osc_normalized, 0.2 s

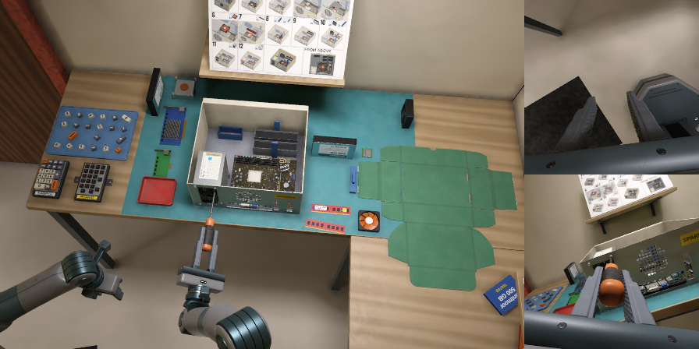R 695 53 1009, 100 0 0, 0 -88 -47, 29. L 499 318 962, 0 0 -100, -12 -99 0, 50. Base. Camera 206 -177 2401, 45 6 -89, 11 -99 -1

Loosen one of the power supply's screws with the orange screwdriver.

[0.000, 0.000, 0.000, -0.584, -0.005, 0.012, 0.68, 0.000, 0.000, 0.000, 0.000, 0.000, 0.000, 0.22, 0.000, 0.000, 0.000]
